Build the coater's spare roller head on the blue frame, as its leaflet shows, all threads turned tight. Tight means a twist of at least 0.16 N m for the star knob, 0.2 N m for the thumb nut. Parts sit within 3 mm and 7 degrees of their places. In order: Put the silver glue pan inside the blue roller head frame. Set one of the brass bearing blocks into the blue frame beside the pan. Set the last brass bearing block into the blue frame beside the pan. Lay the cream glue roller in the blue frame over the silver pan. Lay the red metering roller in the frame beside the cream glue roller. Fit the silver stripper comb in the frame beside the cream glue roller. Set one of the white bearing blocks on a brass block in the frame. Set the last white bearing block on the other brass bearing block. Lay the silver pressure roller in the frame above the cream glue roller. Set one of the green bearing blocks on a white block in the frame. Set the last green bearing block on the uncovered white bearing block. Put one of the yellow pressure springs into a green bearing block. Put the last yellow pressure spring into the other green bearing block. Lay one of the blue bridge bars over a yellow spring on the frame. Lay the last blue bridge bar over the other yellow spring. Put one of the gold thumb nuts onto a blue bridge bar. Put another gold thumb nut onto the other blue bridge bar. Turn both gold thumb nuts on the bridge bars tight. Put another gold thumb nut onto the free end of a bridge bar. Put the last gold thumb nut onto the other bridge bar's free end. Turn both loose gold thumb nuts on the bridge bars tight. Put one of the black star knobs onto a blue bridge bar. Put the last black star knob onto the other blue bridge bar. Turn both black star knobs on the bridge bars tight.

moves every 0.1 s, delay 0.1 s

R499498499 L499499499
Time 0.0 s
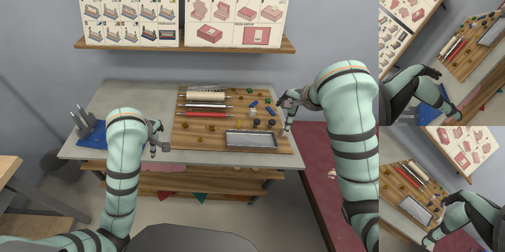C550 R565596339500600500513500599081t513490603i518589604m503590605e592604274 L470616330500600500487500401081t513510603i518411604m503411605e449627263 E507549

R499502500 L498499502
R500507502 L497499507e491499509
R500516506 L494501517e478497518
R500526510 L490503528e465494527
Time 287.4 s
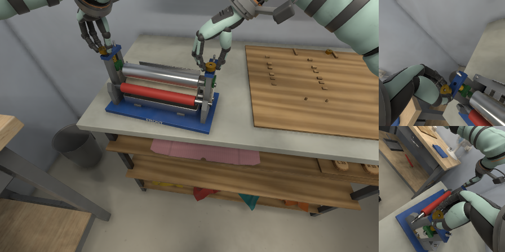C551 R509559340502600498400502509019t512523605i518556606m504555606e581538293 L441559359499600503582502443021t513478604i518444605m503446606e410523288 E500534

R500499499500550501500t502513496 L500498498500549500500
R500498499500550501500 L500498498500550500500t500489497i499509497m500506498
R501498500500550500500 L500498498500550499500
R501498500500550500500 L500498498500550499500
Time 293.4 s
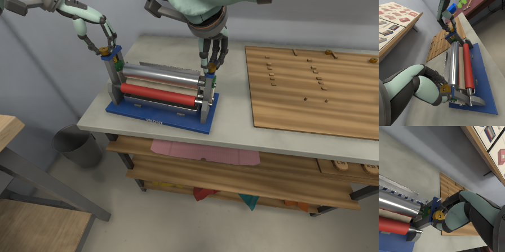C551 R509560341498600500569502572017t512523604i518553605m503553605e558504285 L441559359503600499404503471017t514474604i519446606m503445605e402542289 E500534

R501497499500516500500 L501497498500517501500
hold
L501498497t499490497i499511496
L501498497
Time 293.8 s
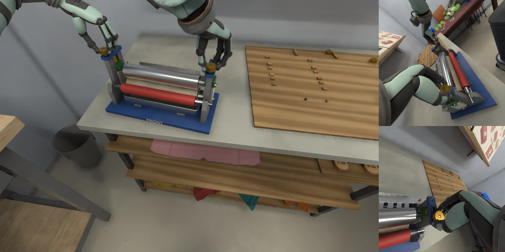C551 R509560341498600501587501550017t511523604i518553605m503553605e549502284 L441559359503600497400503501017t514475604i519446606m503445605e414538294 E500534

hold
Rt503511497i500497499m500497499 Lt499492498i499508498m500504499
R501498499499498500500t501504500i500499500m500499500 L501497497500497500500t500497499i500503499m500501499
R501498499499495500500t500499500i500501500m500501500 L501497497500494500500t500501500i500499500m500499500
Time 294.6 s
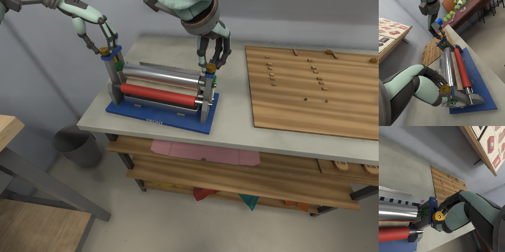C551 R509559341498600500574501567022t512520605i518554605m503555605e555503284 L441559358503600498402502479021t513476604i519444606m503442605e404541290 E500534

R501497498500449500500 L502497499501448500500i499495499
R501497498500448501500t501498500i500504500 L502497499501448499500m500498500
R502498498499449501500t501500500 L503497499501449499500i499499500e491490491
R502499498499449501500m501500500 L502498499500449499500t500501500
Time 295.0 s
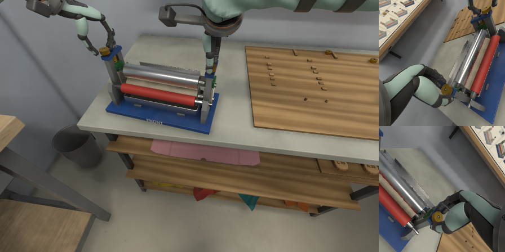C551 R508559340499600499509501600030t512517605i518560605m503561605e576514287 L441558359503600500443502418030t513481604i518438605m503439605e391540281 E500534

R501499499500448501500 L502498499500449499500i500501500
R501499499500448501500 L502499499500448500500i500501500
R501500498499448501500 L501499500500448500500
R501501499499449501500 L501499500500448500500
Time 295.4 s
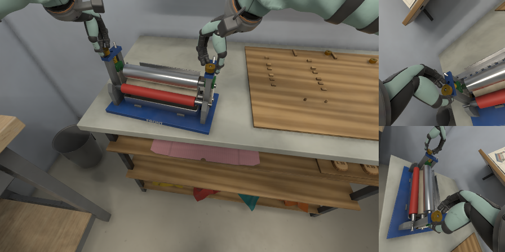C551 R508559340501600498436502576030t512518605i518560605m504561605e587528288 L441559359502600502518502402030t513481604i518439605m503439605e394533282 E500534

R500501499500449501500 L501500499500449500500
R500500498500450500500 L500500499500450501500
R500500498500458500500 L500499498500458501500
R500500498500468500500 L500498498500469500500
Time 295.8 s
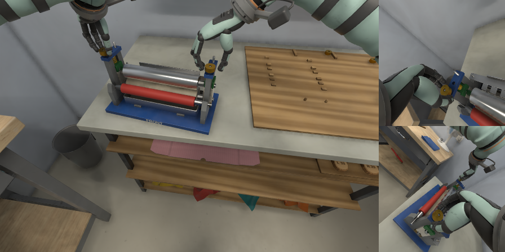C551 R509559340502600498400502510030t512518605i518560605m504561605e581538293 L441559359500600503582502443030t513481604i518439605m503439605e410523289 E500534

R499499498500483500500 L500498498500483500500
R499498498501495500500
R500498498
L500498498500500500500
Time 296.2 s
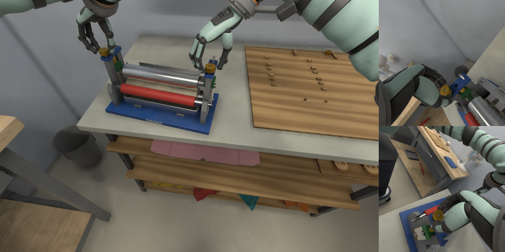C551 R509560340501600499402501479030t512518605i518560605m504561605e574539295 L441559359498600503595503469030t513481604i518439605m503439605e419520290 E500534

Rt500504500i500498500m500497500 L500499498t500499501i500503500m500503500
R500499499500501500500t500506500i500493500m500495500 L501499498500501500500t500493501i500509500m500505500
R500499499500503500500t500506500i500490500m500495500 L500499498500502500500t500491500i500505500m500505500
R500498498500506500500t500505500i500496500m500495500 L500499498500505500500t500494500i500506500m500505500
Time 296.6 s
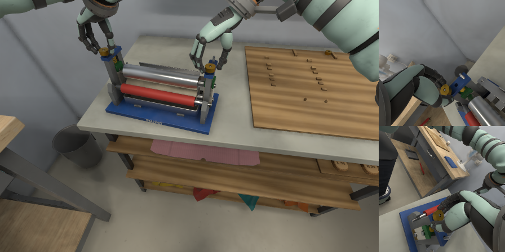C551 R509560340501600499402501480026t512520605i518558605m504558605e574539295 L441559359498600503595503469026t513480605i518442606m503441605e418520290 E500534

R500498498500509500500t500505500i500501500m500495500 L500498498500510500500t500500499i500501500m500505500
R501499499500518500500t501501499i500497499m500500499 L500498499500519500500t500497499i500502499m500501499
R500499499500529500500t501506498i500493498m500499499 L500499498500529500500t500492498i500505498m501501499
R500498499500539500500t502510497i499490498m500497499 L500499498500538500500t500487497i499508498m501501499
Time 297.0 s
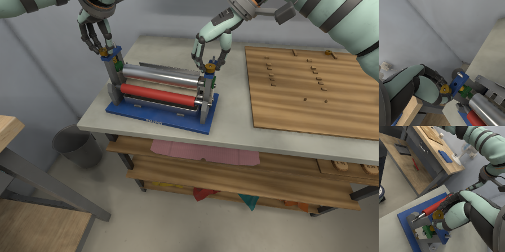C551 R509560340502600499400501497020t512524605i518556606m504555606e578539294 L441559359499600503588503453020t513478605i518445606m503446606e413522289 E500534

R500498498500546500500t502514496i499489497m500496499 L500498498500546499500t500489497
R500498498500549500500 L500498498500549499500t500489497i499508498m500503499
R500498499500549500500t503513496 L500498498500550500500t500488496i500510497
R500498499500549500500 L500498498500550500500t500487496m500504498
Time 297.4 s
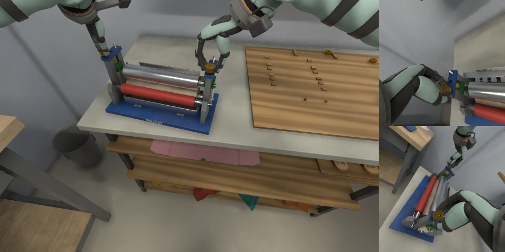C551 R508560340501600497420502559017t511524604i518554605m504554605e587532289 L441560359501600503541502409018t514475604i518445606m503445605e398531284 E500534

R500498499500550500500 L500498498500550499500
R500498500500550500500 L500498498500550499500i499510497
R499498500500550500500 L500498498500549499500
R500498500501550500500 L500498499500549499500
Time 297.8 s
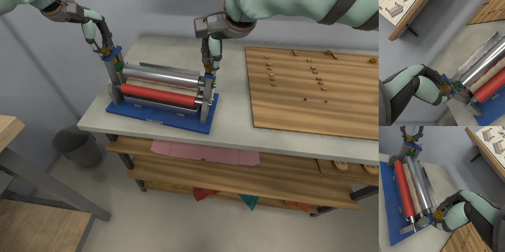C551 R508560340499600497482502598017t511524604i518554605m504553605e582519287 L441560359502600501466502406017t514475604i519445605m503445605e390540280 E500534

R500498500501551500500 L500498499500550500500
R500498500500551499500 L500498498500550500500
R501498500500548499500 L500498499500549500500
R501497499500540500500t505515496i500492498 L501497499501541500500
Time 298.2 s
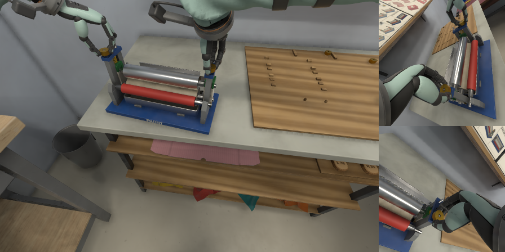C551 R509560341498600499556502583018t511523604i518553605m504553605e563507286 L441560359503600498411502455017t513474604i518445605m503445605e398544287 E500534

R501497499500530500500 L501497498501529500500
R500497499500517500500 L501498498500516501500
Lt500490497i499509497
Lt500492498i499508498m501503499
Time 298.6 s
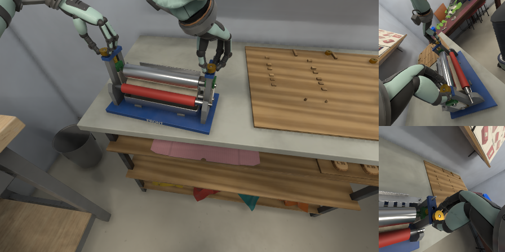C551 R509560341498600501587501550018t510523604i518553605m504553605e549503284 L441560359503600498400503500017t514474604i518445605m503445605e414539294 E500534

R500498500t507515496i499492497
hold
hold
L501498497
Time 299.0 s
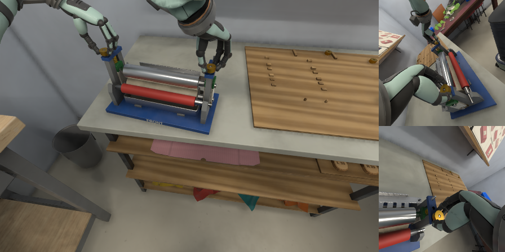C551 R509560341498600501587501549018t511523604i518553605m504553605e549503284 L441560359502600498400502500018t514475604i518445606m503445605e414538294 E500534

hold
L501497497
hold
hold
R500498500499498500500t505511497i499494498 L501498497500498500500t500493498i499506498m500503499
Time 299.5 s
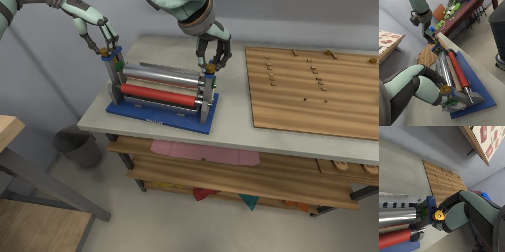C551 R509560341498600501587501549018t511523604i518553605m504553605e549503284 L441559359502600497400502500018t513475604i518446606m503445605e414538294 E500534

R500498500499494500500t502504500i500498500m500499500 L501497497500495500500t500498500i500502500m500501500
R500497499500486500500t500499500i500501500m500501500 L501497497500486500500t500501500i500499500m500499500
R500497499500475500500t500499500m500502500 L501497497501475500500i500499500m500499500
R500497498499463500500t500499500i500502500m500503500 L501496498501463500500t501501500i500498500m500498500
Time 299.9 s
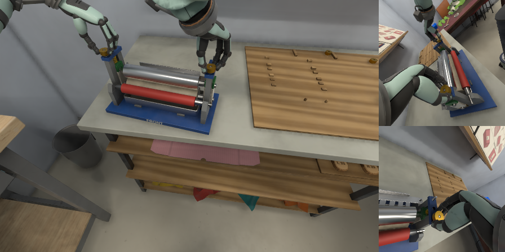C551 R509560341498600501581501558020t511521605i518554605m504553605e552503284 L441559359502600498401502489020t513477605i518445606m503444605e409541292 E500534

R500497498499453501500t500498500i500503500m500503500 L501496498500453500500t501502500i500498500m500497500
R501497498499449501500t500496500i500506500m500505500 L501497498500449499500t500505500i500494500m500495500e471502481
R502497498500449500500t501497500 L502497499501449499500i500494499
R501498498500448500500 L502497499501449500500i499496499
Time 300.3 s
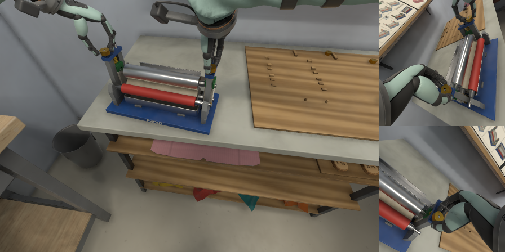C551 R508559341498600499528502596025t511519605i518557605m503557605e571510287 L441559358503600500428502430025t513479605i518442606m503441605e393543283 E500534

R501498499500448501500m500502500 L502497499500449499500i499500500m501500500
R502499499499449501500 L501498500500449499500m500501500
R502500499499449501500 L501499500500448500500
R501500499499448501500 L501499499500448500500
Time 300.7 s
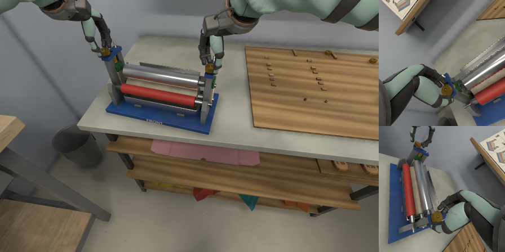C551 R508559340500600498452502588030t512518605i518561605m503561605e586525288 L441558359502600502498502400031t513482605i518438606m504439605e391536281 E500534

R501500499500448501500 L501499499500448500500
R500501498500448501500 L501500499500448500500
R500501498500450500500 L500500499500450501500
R500500499500458500500 L500499499500458501500
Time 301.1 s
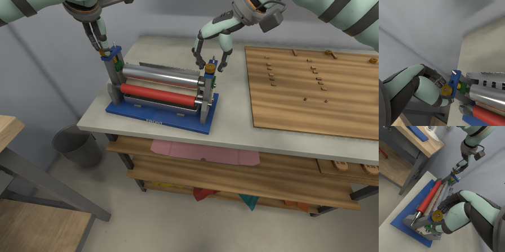C551 R509559340501600498404502528031t512518605i518561605m503561605e584536291 L441559359501600503570502429030t513482605i517439606m503439605e405526287 E500534

R500500499500469500500 L500498498500469500500
R499499498501483500500 L500498498500483500500
hold
hold
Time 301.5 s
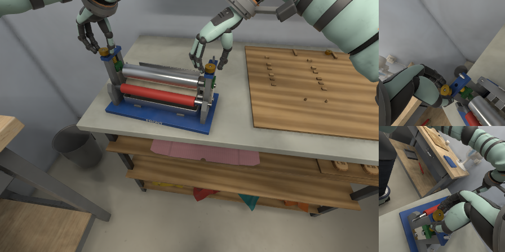C551 R509560340501600499402501480031t512518605i518561605m503561605e574539295 L441559359498600503595503469030t513482605i517439606m503439605e418520290 E500534

hold
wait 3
L500499499
hold
L500499498
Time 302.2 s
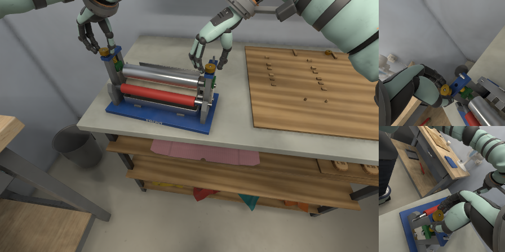C551 R509560340502600499402501480031t512518605i518561605m503561605e574539295 L441559359498600503595503469030t513482605i517439606m503439605e419520290 E500534

hold
hold
R500498498500501500500t501506500i500495500m500495500 L500498499500501500500t500494500i500507500m500505500
R501498498500502500500m500490500 L500498499500502500500
R501499498500505500500t500506500i500495500 L500499498500505500500i500507500m500505500
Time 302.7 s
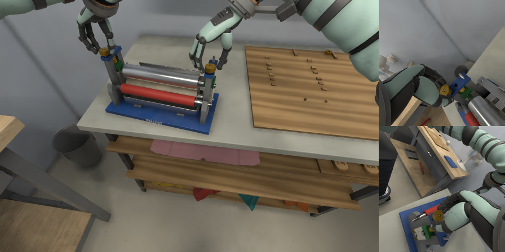C551 R509560340502600499402502481026t512520605i518559605m503559605e574539295 L441559359498600503595503468026t513480605i517442606m503441605e418520290 E500534

R500499499500510500500t500505500i500499500m500498500 L500498498500510500500t500500499i500506500m500505500
R500499499500519500500t500504500m500501500 L500498498500519500500i500502500m500505500
R501499499500529500500t500503499i500497499m500497499 L500499498500528500500t500495499i500504499m500501500
R500498499500539500500t501508497i500493498m500495498 L501498498500538499500t500489498i500506498m500501499
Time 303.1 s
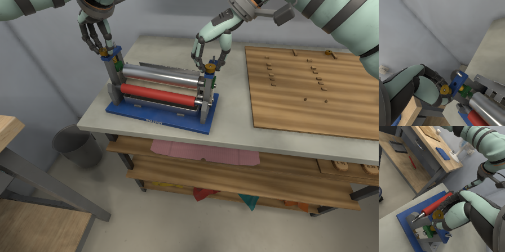C551 R509560340502600498400502503020t512524605i518557606m503556606e578539294 L441560359499600503585503448020t513479604i517446606m503447605e413522289 E500534

R499498499500546500500t502512496i499489497m500493498 L501498497500546499500t500488498i500508497e463521488
R499498498500548500500t503513496m500495498 L500498497500549500500t500491498
R500498498500549501500 L500498498500550500500t500490498i500510497m500503499
R500498499500550501500 L500498498500550500500t501490497i499512496m500504498
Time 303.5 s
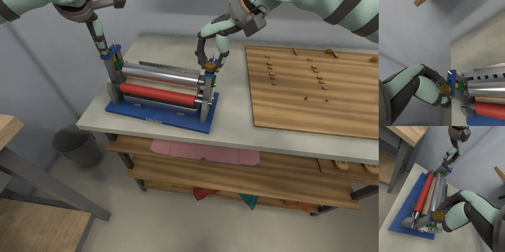C551 R508560340501600497425502567017t512524604i517555605m503553605e587532289 L441559359501600502532502405018t513476604i518445606m503446605e397530284 E500534

R500497499500550500500 L500498498500550500500t501488496
R500497499500550500500i500492498 L500498498500550499500t501487496i499513496m501505498
R499498499500550500500 L500498498500550499500m501504499
R500498500500550499500e456468500 L500498498500550500500
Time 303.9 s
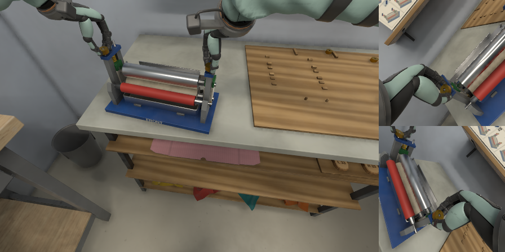C551 R508560340498600498492502600017t512524604i518554605m503552605e582519287 L441559358503600501458502409017t513476604i518446606m503447605e389539280 E500534

R500497500500550499500 L500498498500550500500t501488497
R500497500500550499500 L500498498500550500500
R500498500500549499500 L500498498500548500500
R500497500501541499500t505514496m500498500 L500498498501540500500
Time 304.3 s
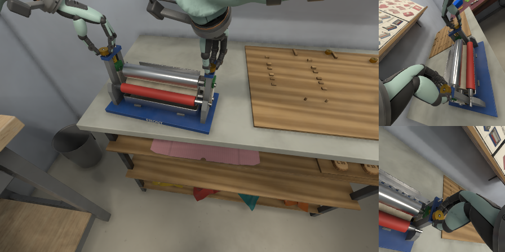C551 R509560340497600499562503578017t511523604i518553605m503552605e563506286 L441559359503600498407502463017t512476604i518445606m504446605e398543286 E500534

R500497499501530499500 L500498498501530500500
R500497499500516499500 L500498497500516501500
Rt506515496 Lt502490497i499512496
R500497500500501500500 Lt502491498i499511497m500504499
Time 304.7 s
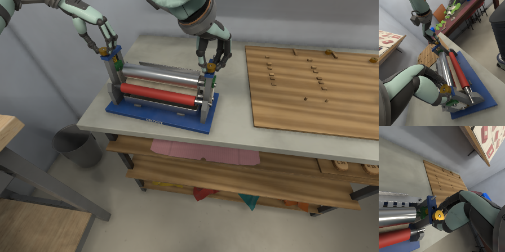C551 R509560340498600501587501550017t510523604i518553605m503552605e549502283 L441559359503600498400503500017t512476604i518446606m504446605e412539293 E500534

L500498497500500501500t503490497m500504498
Lt503488497i500512496
Li500513496m500505498
Rt505511497i500495498 Lt502490498i500510497m500503499
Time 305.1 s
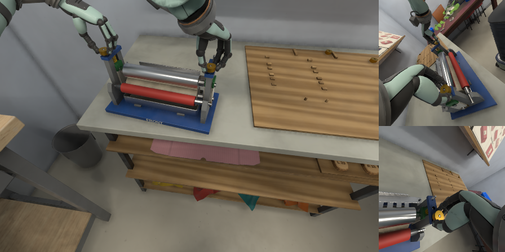C551 R509560340498600501587501549017t510523604i518553605m503552605e548502283 L441559359503600498400503501017t512476604i518446606m503446605e413538293 E500534

R500497500499498500500t502504500i500498500m500499500 L500498497500497500500t501497499i499503499m500501499
R500497500499494500500t500499500i500501500m500501500 L500498497500494500500t500501500i499499500m500499500
R500497499500486500500t500499500i500501500m500502500 L500497498500485500500t500501500i499498500m500498500
R500497498500475500500t501499500i500502500m500502500 L500497498500474500500t500502500i500498500m500498500
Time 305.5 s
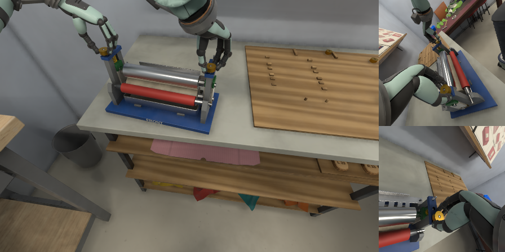C551 R509560341498600501583501555020t510521605i518554605m503553606e550502283 L441559359503600498400503494020t512478604i517445606m503445605e411539293 E500534

R500497498499463500500t501498500i500503500m500503500 L500497497500462500500t500502500i500498500m500497500
R500497498499453500500t501495500i500506500m500507500 L501496498500453500500t500505500i500494499m500495500
R501497498500449500500t501497500i500505500m501507500 L502496499500449500500t501504500i500494499m501495500
R502497499500449500500t501498500m501505500 L502497499500448500500
